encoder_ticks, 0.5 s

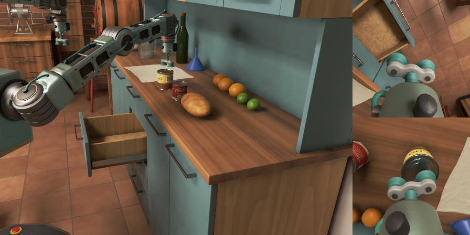R joints 120 12 -6 28 -32 -92 38, 709 -357 981, -1 -1 -100, 34 94 -1, 0. L joints 151 -5 12 73 6 -77 6, 595 146 1048, 0 0 -100, 0 100 0, 40. Torso joints 486. Camera -538 -982 1319, 84 39 -39, 43 -90 2
3411,2181,1980,2365,1688,1001,2484,0,3765,1992,2179,2882,2119,1169,2120,40,486

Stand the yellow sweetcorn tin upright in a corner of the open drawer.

3403,2186,1949,2400,1636,1057,2516,0,3766,1992,2179,2882,2119,1169,2120,40,486
